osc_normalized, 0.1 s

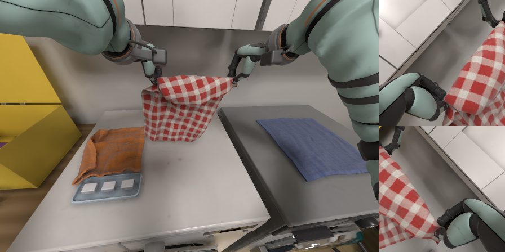R 576 -186 353, 33 9 -94, 91 24 34, 0, tips 11 38 102, 18 44 105, 4 45 104. L 575 24 352, 33 -9 -94, -91 24 -34, 0, tips 11 -42 101, 18 -47 105, 4 -43 103. Base. Head -8 22. Camera 246 -14 472, 76 -13 -63, -13 -99 4

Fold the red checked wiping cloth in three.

[0.000, 0.000, 0.000, 0.000, 0.000, 0.000, 1.00, 0.000, 0.000, 0.000, 0.000, 0.000, 0.000, 0.000, 0.000, 0.000, 0.000, 0.000, 0.000, 0.000, 0.000, 0.000, 1.00, 0.000, 0.000, 0.000, 0.000, 0.000, 0.000, 0.000, 0.000, 0.000, 0.000, 0.000, 0.000, 0.000, 0.000]
